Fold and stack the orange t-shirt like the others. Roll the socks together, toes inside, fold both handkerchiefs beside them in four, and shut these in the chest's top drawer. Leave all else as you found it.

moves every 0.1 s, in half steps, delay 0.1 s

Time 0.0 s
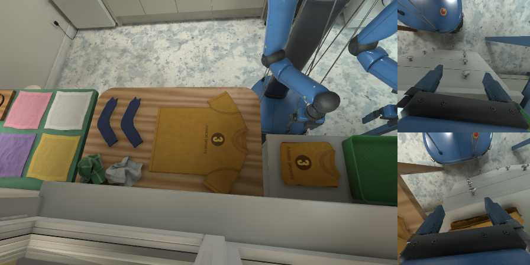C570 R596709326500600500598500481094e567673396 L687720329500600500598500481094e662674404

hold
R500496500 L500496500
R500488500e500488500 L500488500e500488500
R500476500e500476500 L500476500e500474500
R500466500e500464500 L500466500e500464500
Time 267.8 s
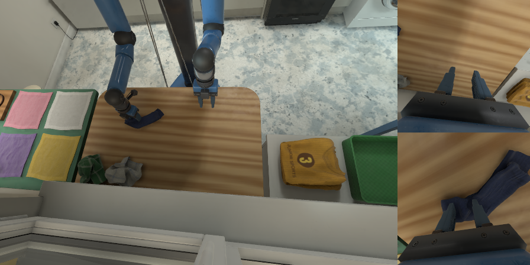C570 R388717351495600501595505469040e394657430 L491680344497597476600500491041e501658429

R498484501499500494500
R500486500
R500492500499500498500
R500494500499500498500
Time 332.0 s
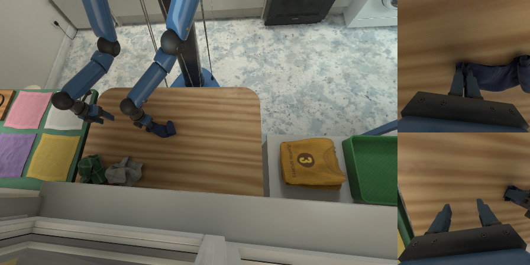C570 R358702342521598503597479513060e380651413 L408721338500600500591500459010e461636393

hold
hold
hold
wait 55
L507500501501500497500
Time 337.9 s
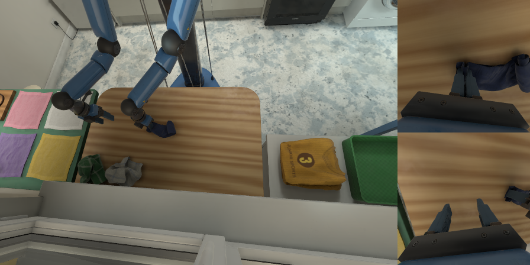C570 R358702342521598503597479513060e380651413 L409721338500600500591500459008e461636393

L509496500500500496500
L508490498497498495500
L510482497496496493500
L512476496496494488500
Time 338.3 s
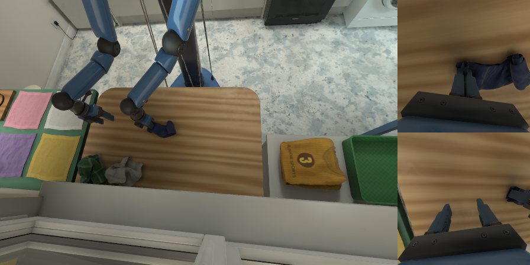C570 R358702342521598503597479513060e380651413 L411720338503600499592497460008e462637393

L512474496495492487500
L512472494495492489500
L517474494496492493500
L519476493499492498500
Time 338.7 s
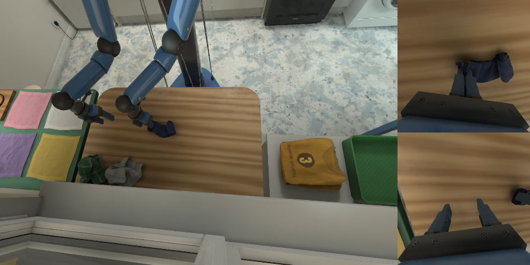C570 R358702342521598503597479513060e380651413 L413714336511599496593488465008e461637394

L519478493501492502500
L519478493502490504500
L519478493502490504500
L519480493502490504500
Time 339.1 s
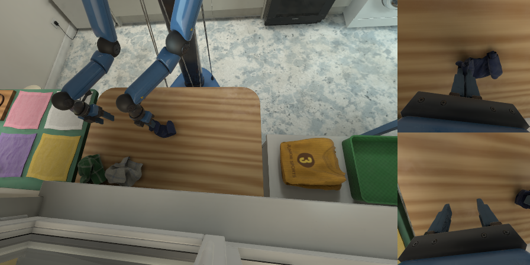C570 R358702342521598503597479513060e380651413 L417709335510599497595490472008e465640395

L519482493501490506500
L520484492502490508500
L522484491501488511500
L523488493503488514500
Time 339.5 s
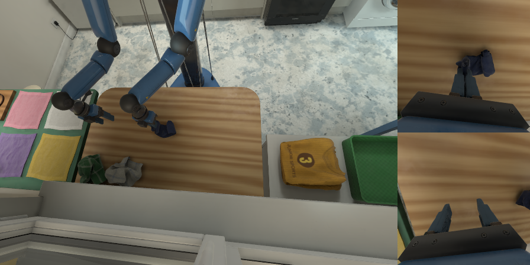C570 R358702342521598503597479513060e380651413 L422705333505600499598495479008e469642395

L523490493502488517500
L523492493502486517500
L521492494502486517500
L520492494501488515500
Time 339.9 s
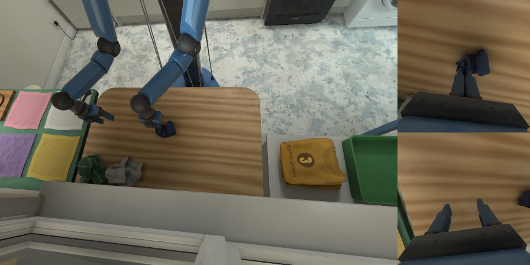C570 R358702342521598503597479513060e380651413 L427703331492600500599508489008e475645397

L515492494502490513500
L512496496503494510500
L510498497501496506500
L506498499
